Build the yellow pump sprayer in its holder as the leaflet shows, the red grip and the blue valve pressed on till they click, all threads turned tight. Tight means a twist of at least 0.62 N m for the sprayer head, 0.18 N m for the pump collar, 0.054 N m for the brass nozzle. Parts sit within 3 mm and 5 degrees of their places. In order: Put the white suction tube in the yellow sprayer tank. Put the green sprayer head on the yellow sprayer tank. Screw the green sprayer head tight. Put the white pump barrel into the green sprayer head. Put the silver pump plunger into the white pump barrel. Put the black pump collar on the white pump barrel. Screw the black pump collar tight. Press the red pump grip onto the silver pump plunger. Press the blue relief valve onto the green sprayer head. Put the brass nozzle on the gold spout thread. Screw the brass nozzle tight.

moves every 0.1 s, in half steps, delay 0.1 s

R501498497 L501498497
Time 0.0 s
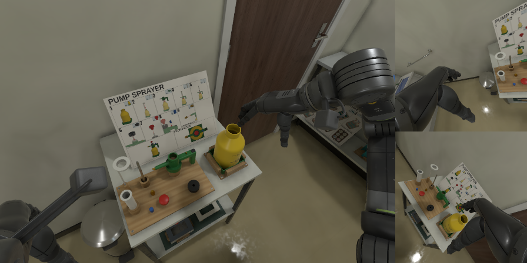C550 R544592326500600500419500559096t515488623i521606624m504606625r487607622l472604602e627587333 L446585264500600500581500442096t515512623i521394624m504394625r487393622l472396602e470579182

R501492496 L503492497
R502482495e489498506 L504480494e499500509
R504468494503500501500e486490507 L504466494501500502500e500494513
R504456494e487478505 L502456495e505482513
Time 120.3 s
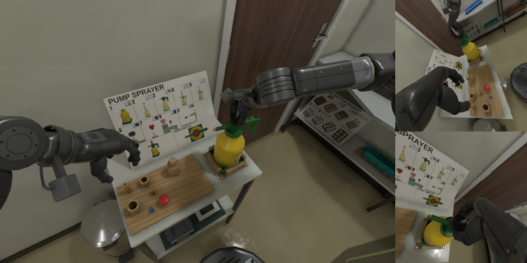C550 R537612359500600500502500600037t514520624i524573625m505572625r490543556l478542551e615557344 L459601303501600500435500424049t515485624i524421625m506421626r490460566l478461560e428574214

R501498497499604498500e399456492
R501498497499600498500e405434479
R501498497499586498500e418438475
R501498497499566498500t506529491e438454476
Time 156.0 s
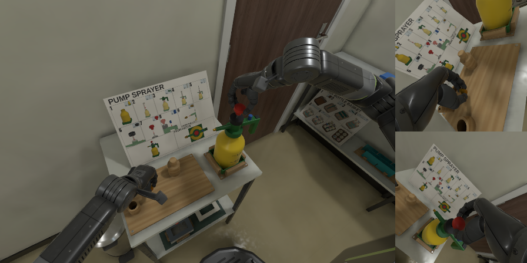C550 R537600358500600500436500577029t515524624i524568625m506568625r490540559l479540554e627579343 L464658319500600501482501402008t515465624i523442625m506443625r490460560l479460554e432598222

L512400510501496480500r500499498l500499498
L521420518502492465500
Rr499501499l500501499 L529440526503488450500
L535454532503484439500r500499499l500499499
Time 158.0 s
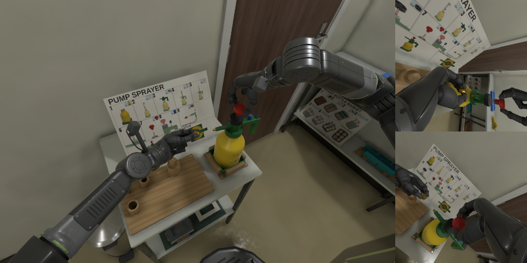C550 R537600359500600500436500577029t515524624i524568625m506568625r490542556l478542551e628577343 L502621346594500533525435428008t515465624i523442625m506443625r490458557l478459551e435593239

L518498504425500476500e516436554
L518496504425500476500e524452555
L517500505425500476500e529470555
L517494505426502474500e534500552
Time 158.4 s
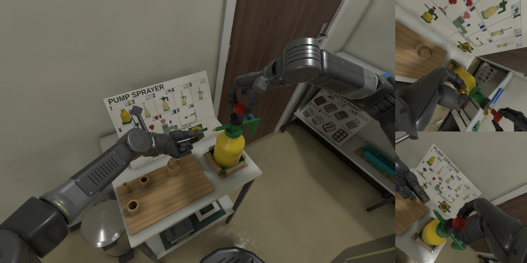C550 R537600359500600500436500577029t515524624i524568625m506568625r490542556l478542551e628577343 L505621348594500534508403479008t515465624i523442625m506443625r490458557l478459551e439576252

L518500502426502474500e536528551
L516494503426500474500e543540553
L516500503427500476500e550544556
L516496503426500474500e560550555
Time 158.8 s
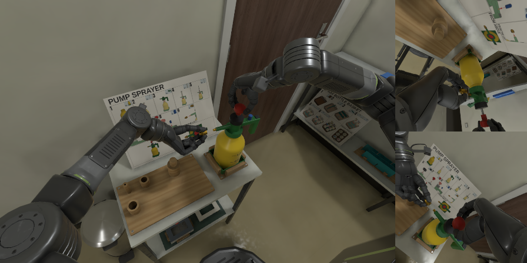C550 R537600359500600500436500577029t515524624i524568625m506568625r490542556l478542551e628577343 L509621349594500534489406532008t515465624i523442625m506443625r490458557l478459551e448583263

L515500501436500477500e560546553
L511500500448500481500e554532542
L508498497468502488500e538518529
L503498497485502495500
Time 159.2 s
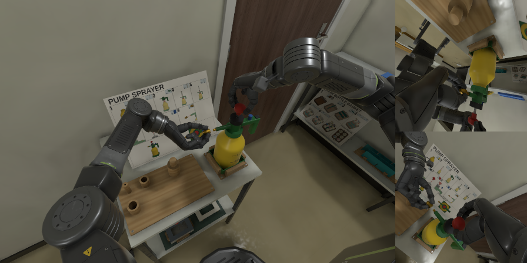C550 R537600359500600499436500577029t515524624i524568625m506568625r490542556l478542551e628578343 L511621350594500534477427564008t515465624i523442625m506443625r490458557l478459551e458590272

hold
hold
hold
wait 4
L504496499499498503500
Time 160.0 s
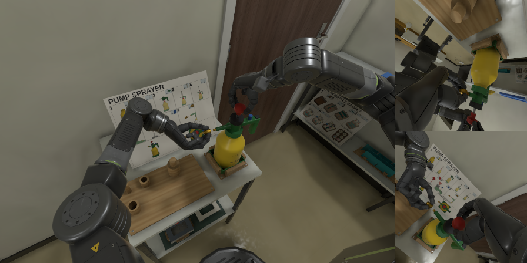C550 R537600359500600499436500577029t515524624i524568625m506568625r490542556l478542551e628578343 L511621350594500533477428566008t515465624i523442625m506443625r490458557l478459551e459590272

L509494501498498505500
L511494502
L513496502499500503500
L511498500
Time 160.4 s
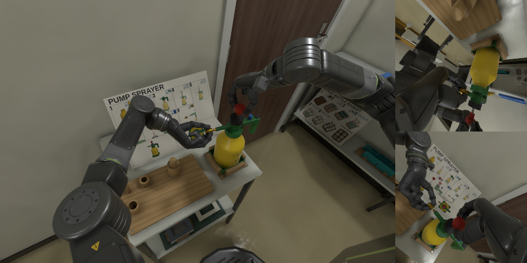C550 R537600359500600500436500577029t515524624i524568625m506568625r490542556l478542551e628578343 L513621350594503534478428566008t515465624i523442625m506443625r490458557l478459551e459589273

Ri500493499m499493498r500501500 L511498500
L511498500
L511498500
hold
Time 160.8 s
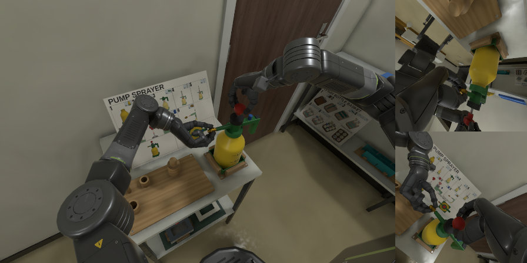C550 R537600359500600500436500577029t515524624i525568625m506568625r490543556l478542551e628578343 L515621351594503534479428567008t515465624i523442625m506443625r490458557l478459551e461589274

L501498497504500501500
L501498497522500507500
L501498497544500516500
L501498497572500527500e443494449
